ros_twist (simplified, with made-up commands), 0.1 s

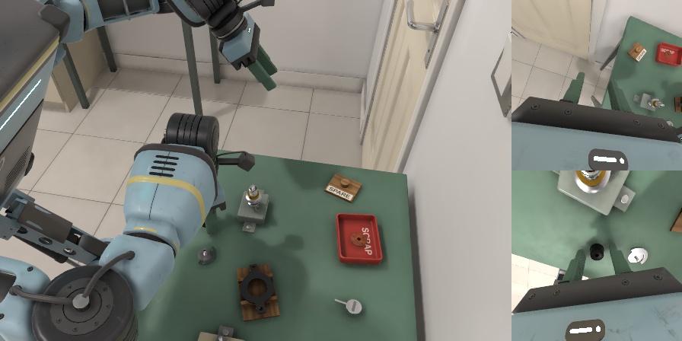R 445 21 16, 0 -1 -100, 56 -83 1, 44. L 539 281 168, 57 3 -82, 5 -100 -1, 44. Base. Camera 609 -444 662, -10 68 -73, 99 13 -1

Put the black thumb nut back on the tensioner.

right_twist: {linear: {x: 0.000, y: 0.000, z: 0.000}, angular: {x: 0.00, y: 0.00, z: 0.00}}
right_gripper: {position: 0.044}
left_twist: {linear: {x: 0.000, y: 0.000, z: 0.000}, angular: {x: 0.00, y: 0.00, z: 0.00}}
left_gripper: {position: 0.044}
cmd_vel: {linear: {x: 0.000, y: 0.000}, angular: {z: 0.00}}
